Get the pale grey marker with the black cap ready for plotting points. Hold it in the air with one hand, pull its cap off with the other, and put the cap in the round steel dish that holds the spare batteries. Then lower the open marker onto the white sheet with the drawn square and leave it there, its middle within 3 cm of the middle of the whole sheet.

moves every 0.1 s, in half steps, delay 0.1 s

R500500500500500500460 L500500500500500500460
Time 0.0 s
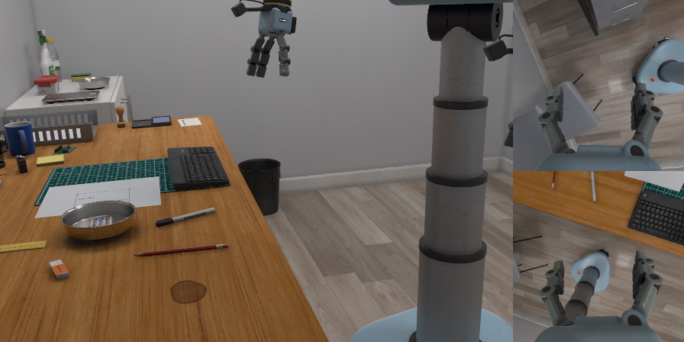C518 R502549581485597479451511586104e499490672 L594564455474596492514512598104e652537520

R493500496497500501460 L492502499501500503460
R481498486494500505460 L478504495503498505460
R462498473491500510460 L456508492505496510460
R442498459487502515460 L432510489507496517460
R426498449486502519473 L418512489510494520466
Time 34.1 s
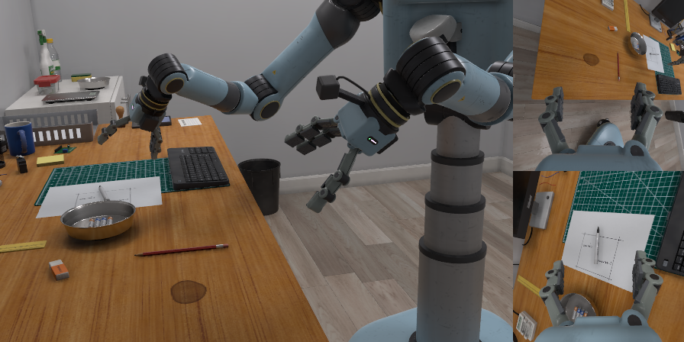C518 R417587579446577534581536546104e496568618 L511567452429566525489455588104e603548495

hold
hold
hold
hold
hold
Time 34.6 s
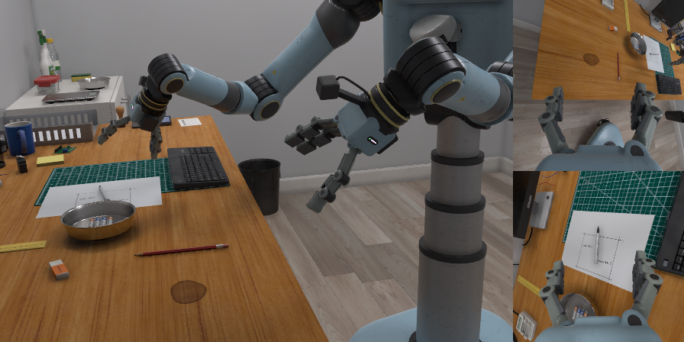C518 R417587579446577534581536546104e496568618 L511567452429566525489455588104e603548495

done
